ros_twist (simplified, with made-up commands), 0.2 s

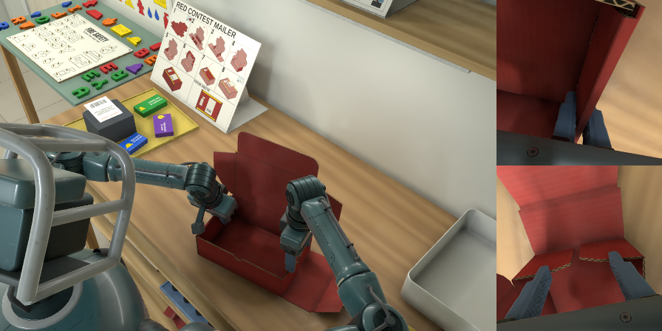R 499 -163 83, 2 0 -100, -100 -4 -2, 71. L 526 70 41, 34 1 -94, -3 100 0, 9. Base. Camera -129 -414 997, 62 38 -69, 52 -85 0

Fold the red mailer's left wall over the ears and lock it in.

right_twist: {linear: {x: 0.000, y: 0.000, z: 0.000}, angular: {x: 0.00, y: 0.00, z: 0.00}}
right_gripper: {position: 0.071}
left_twist: {linear: {x: -0.004, y: -0.001, z: -0.064}, angular: {x: 0.00, y: -0.24, z: 0.01}}
left_gripper: {position: 0.008}
cmd_vel: {linear: {x: 0.000, y: 0.000}, angular: {z: 0.00}}
